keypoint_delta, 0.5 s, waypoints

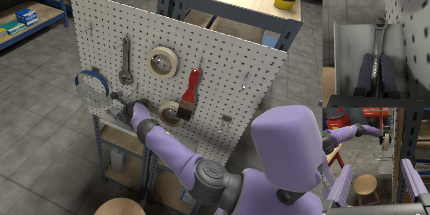R 541 443 477, -97 7 24, 24 -4 97, 68. L -113 809 735, -57 74 36, 53 0 85, 12. Camera 824, 8 70 71, 99 -11 0

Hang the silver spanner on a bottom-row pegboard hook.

R500500500500500500500500500 L484439392551445583551451618
